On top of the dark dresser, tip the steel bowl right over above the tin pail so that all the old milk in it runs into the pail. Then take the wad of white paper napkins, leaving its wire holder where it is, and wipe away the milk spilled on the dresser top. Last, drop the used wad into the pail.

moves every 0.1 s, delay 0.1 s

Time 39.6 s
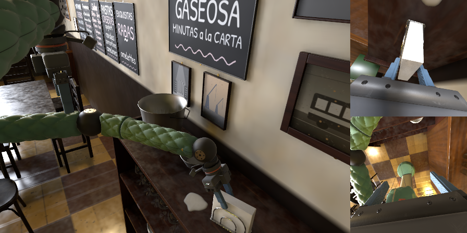C528 R430563379500600500552500415110e434529256 L549670394542584467562500578036e407622461

L497497501500500499490
L497498501500500499490
L498498501500500500490
L498498500500500500490
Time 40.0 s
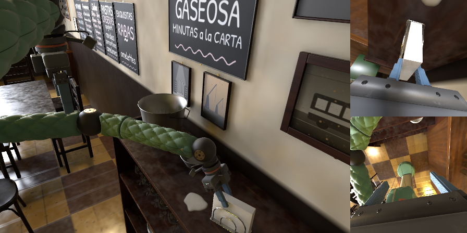C528 R430563379500600500552500415110e434529256 L549670394543584467562499578032e407622461

L498498500500500500490
hold
hold
hold
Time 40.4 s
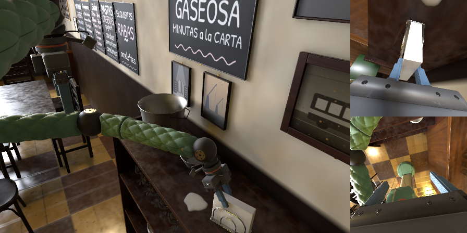C528 R430563379500600500552500415110e434529256 L549670394542584467562500578032e407622461

hold
hold
L498492500
L498484500
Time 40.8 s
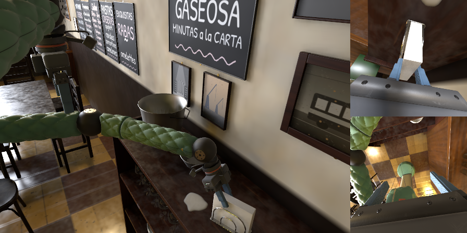C528 R430563379500600500552500415110e434529256 L549670394542584467562500578031e407622461

L496468501
L494455503
L492443506
L488441507
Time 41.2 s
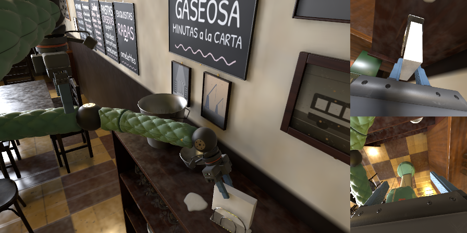C528 R430563379500600500552500415110e434529256 L548657394542584467562500578031e407616462

L479448511
L469461516
L455477520
L443490521499499500500
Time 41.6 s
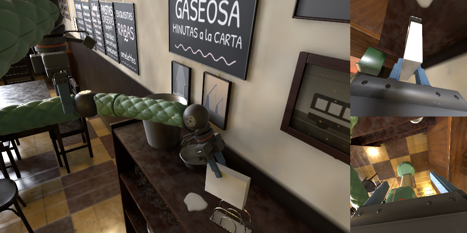C528 R430563379500600500552500415110e434529256 L539638399543584467562499578031e402606472

L438498519
L440502515
L451513510
L464527506
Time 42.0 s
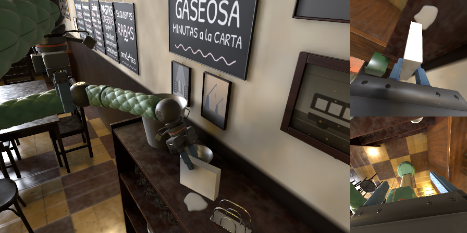C528 R430563380500600500552500415110e434529256 L515638407544584467561499579031e389604495

L480542503
L492551501
L498551501
L498544501
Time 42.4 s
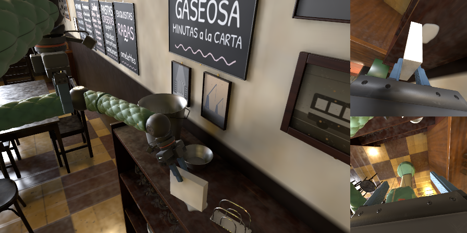C528 R430563379500600500552500415110e434530255 L509656408543584467561500579031e383613502

L497535501
L497524501
L497512500
L497505500
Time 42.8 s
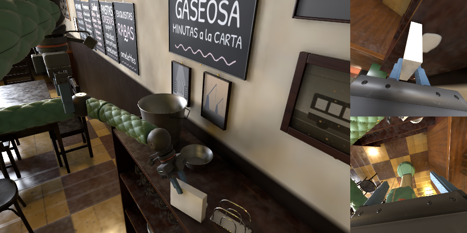C528 R430563379500600500552500415110e434530256 L509669408543584467561500579031e383621503

hold
L499499500
hold
hold
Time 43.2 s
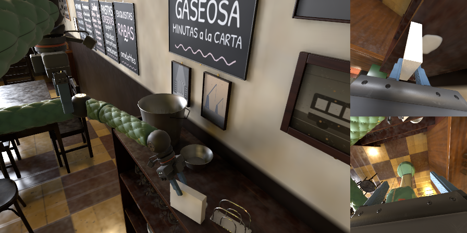C528 R430563379500600500552500415110e434530255 L508671408543584467561500579031e383622502

hold
hold
L497497501
L497498502
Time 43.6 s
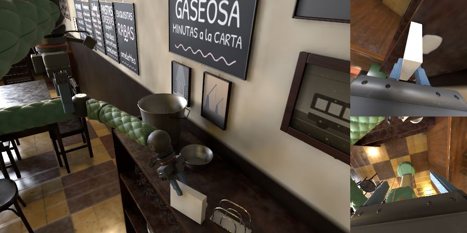C528 R430563379500600500552500415110e434530255 L509671408543584467561500579031e383622503

hold
L498498501
hold
hold
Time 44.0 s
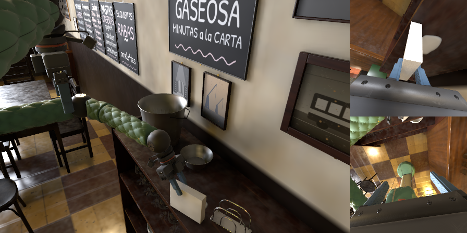C528 R430563379500600500552500415110e434530255 L508671409543584467561500579031e383622503

hold
L499499502
L500500503
L503501506
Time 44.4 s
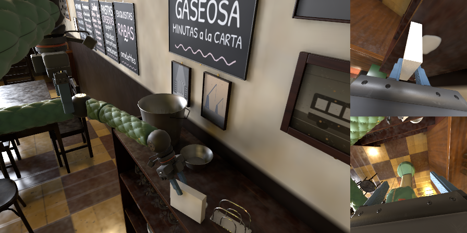C528 R430563379500600500552500415110e434530255 L509671409543584467561500579031e382622503

L505501509
L508502512
L509502513
L509501514
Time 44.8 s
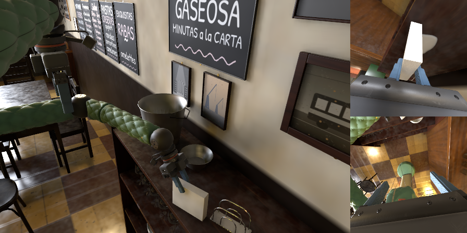C528 R430563379500600500552500415110e434530255 L511671412542584467561501579032e383623503

L509501514
L510501514
L510501514
L509501514
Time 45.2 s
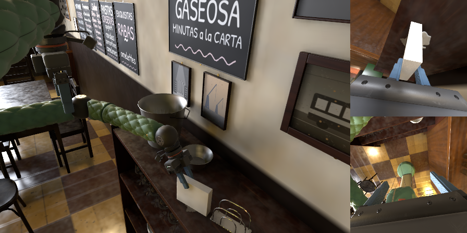C528 R430563379500600500552500415110e434530256 L516671418542584466561501579032e383624502

L508501514
L508501513
L509500513
L509501514
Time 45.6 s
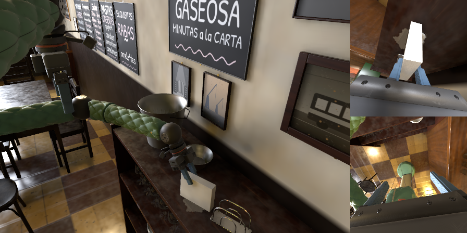C528 R430563379500600500552500415110e434530255 L520671423542584466561501579032e384624501

L509501515
L509501515
L509501514
L509501514
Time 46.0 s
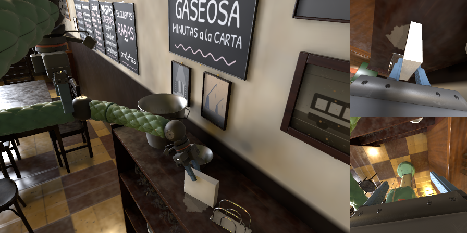C528 R430563379500600500552500415110e434530255 L524671428542584466561501579032e384625500

L509500513
L509500513
L508500512
L506501510
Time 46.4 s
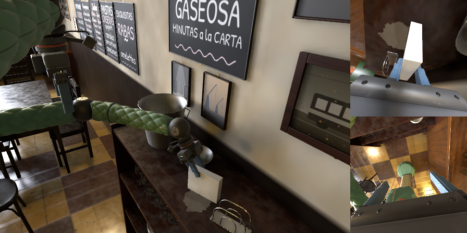C528 R430563379500600500552500415110e434530255 L528671433542584467561500579032e386625499

L503500507
L501500505
hold
hold
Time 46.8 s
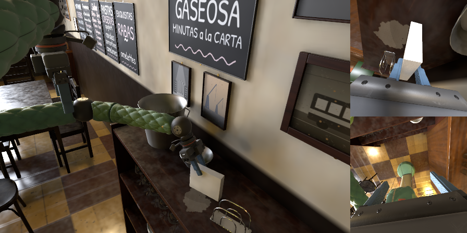C528 R430563379500600500552500415110e434530255 L530671436543584466561500579032e386625498

L498500501
hold
hold
hold
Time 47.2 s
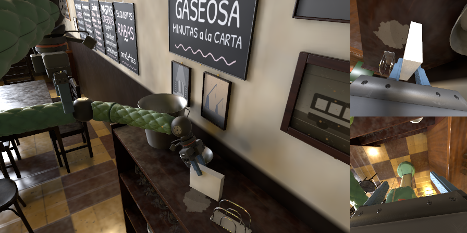C528 R430563379500600500552500415110e434530255 L530671436543584467561500579032e386625498

hold
hold
hold
hold
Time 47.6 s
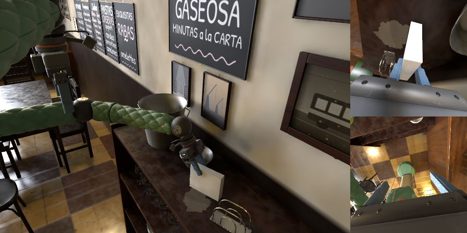C528 R430563379500600500552500415110e434530255 L530671436543584467561500579032e386625498

hold
hold
hold
hold
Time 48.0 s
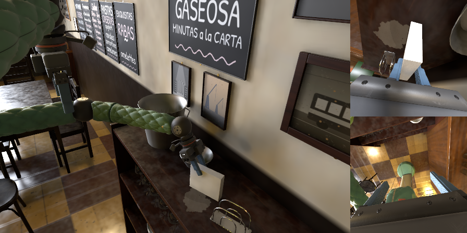C528 R430563379500600500552500415110e434530255 L530671436543584467561500579032e386625498

hold
hold
hold
hold
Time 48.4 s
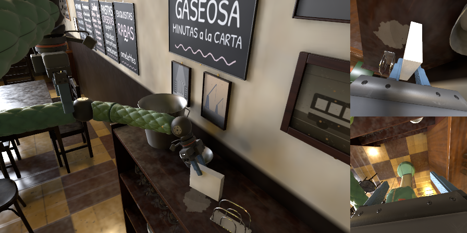C528 R430563379500600500552500415110e434530255 L530671436543584467561500579032e386625498

hold
hold
hold
hold
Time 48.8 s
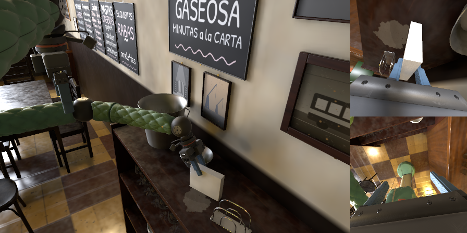C528 R430563379500600500552500415110e434530255 L530671436543584467561500579032e386625498

hold
hold
hold
hold
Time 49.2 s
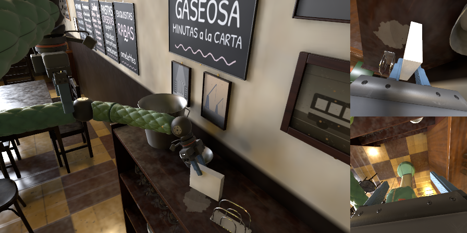C528 R430563379500600500552500415110e434530255 L530671436543584467561500579032e386625498

hold
hold
hold
hold
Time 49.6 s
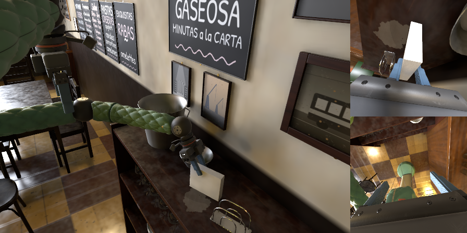C528 R430563379500600500552500415110e434530255 L530671436543584467561500579032e386625498

hold
hold
hold
hold
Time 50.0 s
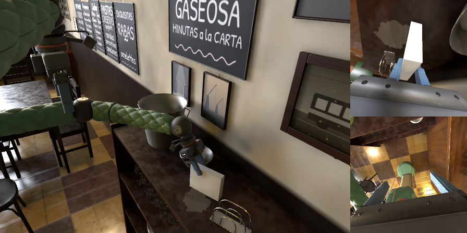C528 R430563379500600500552500415110e434530255 L530671436543584467561500579032e386625498

hold
hold
hold
hold
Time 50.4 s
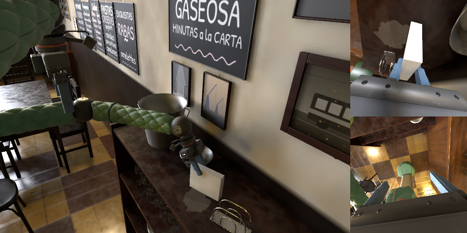C528 R430563379500600500552500415110e434530255 L530671436543584467561500579032e386625498

hold
hold
hold
hold
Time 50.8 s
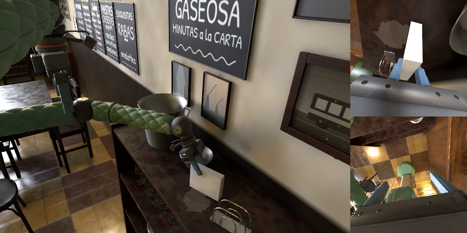C528 R430563379500600500552500415110e434530255 L530671436543584467561500579032e386625498

hold
hold
hold
hold
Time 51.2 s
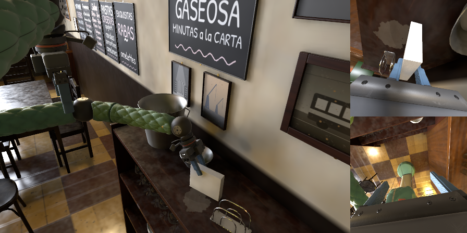C528 R430563379500600500552500415110e434530255 L530671436543584467561500579032e386625498

hold
hold
hold
hold
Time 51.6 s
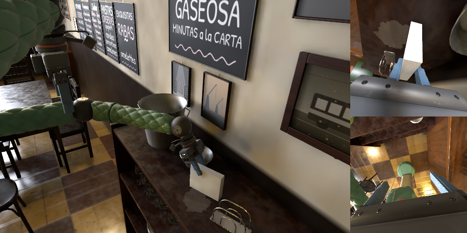C528 R430563379500600500552500415110e434530255 L530671436543584467561500579032e386625498

hold
hold
hold
hold
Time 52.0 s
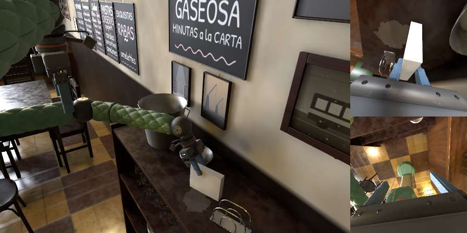C528 R430563379500600500552500415110e434530255 L530671436543584467561500579032e386625498

hold
hold
hold
L497494502
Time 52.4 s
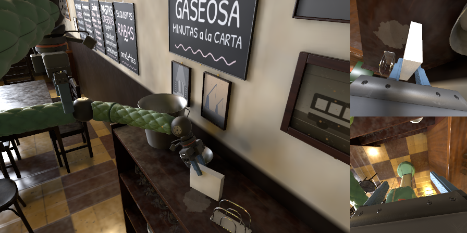C528 R430563379500600500552500415110e434530255 L530671436543584467561500579032e386625498

L496486504
L495470508
L492456513501500500500
L487444521502500501500
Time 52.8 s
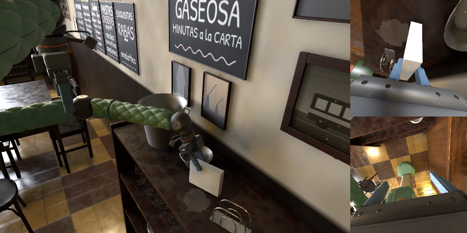C528 R431563379500600500552500415110e434530255 L529664438543584467561500579032e386623499

L483440528502500503500
L481442535503500505500
L480447538504500506500
L479447542505500506500
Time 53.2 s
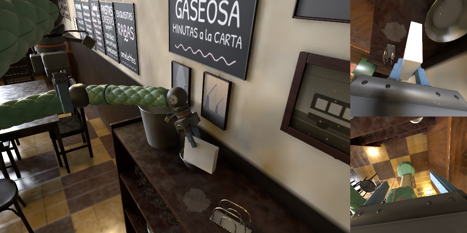C528 R430563379500600500552500415110e434530255 L523641450538587471561500579032e382610505

L479449541505500507500
L479449541505500507500
L478448541505500507500
L477448543505500506500
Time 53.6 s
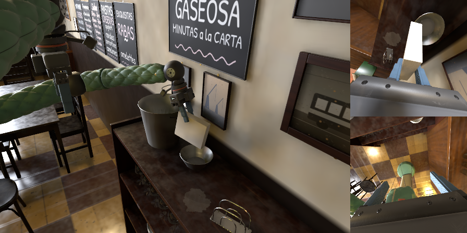C528 R430563379500600500552500415110e434530255 L515620467530593477561500579032e377596508

L477451542505500506500
L476458545505500505500
L474466550504500504500
L472480556
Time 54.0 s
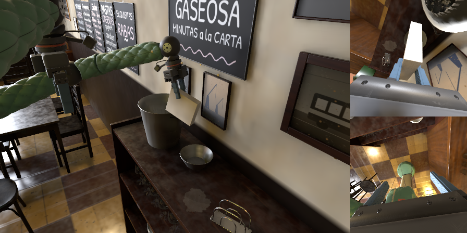C528 R430563379500600500552500415110e434530255 L506602485522596483561499579032e372584510

L470489561501500501500
L469497562500500501500
L469499561
L472505556
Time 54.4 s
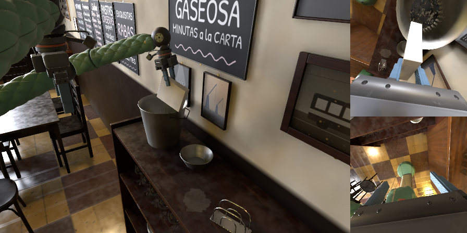C528 R430563379500600500552500415110e434530255 L495598510520597484561500579032e362582518

L474513552
L479527541e489516511
L483539532
L488550522
